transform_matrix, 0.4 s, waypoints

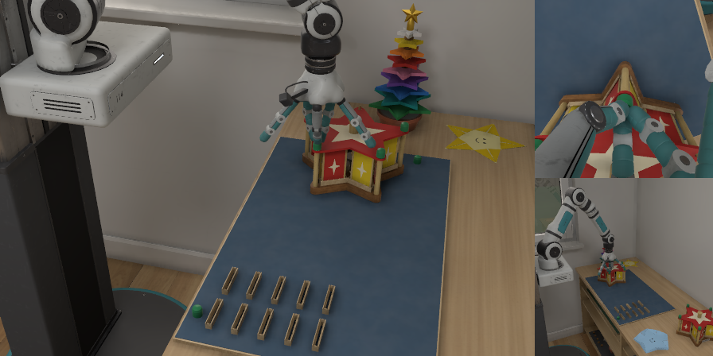R 500 140 910, 2 0 -100, -11 99 0, 0, tips 0 -6 147, 106 -34 135, 7 6 148, -5 5 150, -108 -35 133. Base. Camera 691 -1012 1561, -21 81 -54, 97 25 0
matrix: -0.994 -0.106 0.017 0.500 -0.106 0.994 0.002 0.140 -0.017 0.000 -1.000 0.910; gripper: 0.000; thumb: 0.000 -0.006 0.147; index: 0.106 -0.034 0.135; middle: 0.007 0.006 0.148; ring: -0.005 0.005 0.150; little: -0.108 -0.035 0.133
base: 0.000 0.000 0.000

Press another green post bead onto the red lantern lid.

matrix: -0.995 -0.100 0.007 0.490 -0.100 0.995 -0.002 0.111 -0.006 -0.003 -1.000 0.930; thumb: 0.000 0.002 0.143; index: 0.107 -0.035 0.134; middle: 0.001 0.001 0.144; ring: 0.002 -0.003 0.145; little: -0.107 -0.035 0.134
base: 0.000 0.000 0.001
